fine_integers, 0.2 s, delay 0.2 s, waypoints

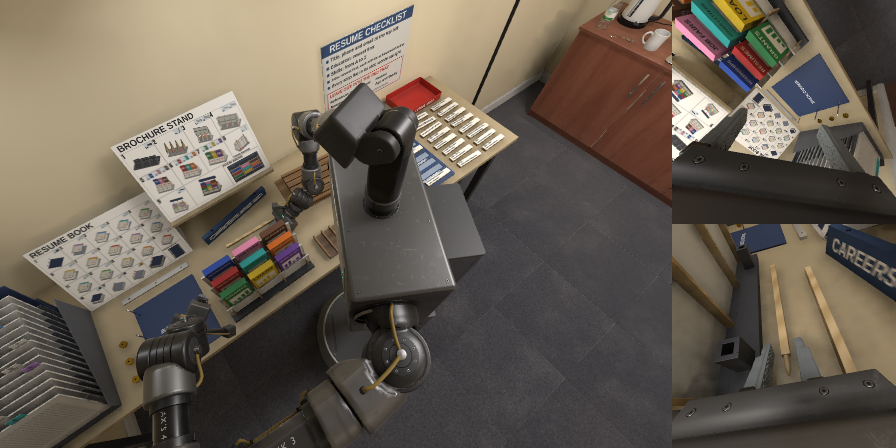R 390 -329 16, 71 40 -57, 49 -87 0, 30. L 532 74 356, 34 -45 -83, 44 85 -28, 98. Base. Camera 158 306 1184, -3 -49 -87, -99 12 -3
38976,-32872,1567,-25069,-6661,-13117,2974,53209,7364,35573,5273,25917,-5342,9770,0,0,0

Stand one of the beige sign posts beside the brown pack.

38976,-32941,1557,-24952,-6789,-13204,0,53225,7459,35539,5272,25918,-5344,9770,-8,0,8
